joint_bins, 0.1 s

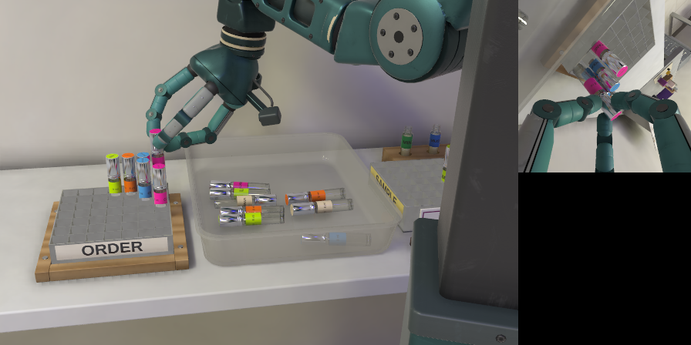R joints -55 19 84 5 -96 -73, 257 440 112, -40 61 -68, -48 49 73, 14, tips 0 -12 151, 15 9 152, -14 8 152. Torso joints 812. Base. Camera -459 135 427, 88 21 -43, 24 -97 1

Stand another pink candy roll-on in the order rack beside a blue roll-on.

128 128 123 128 133 128 1 128 126 128 129 129 128 128 128 128 128 128 128 128
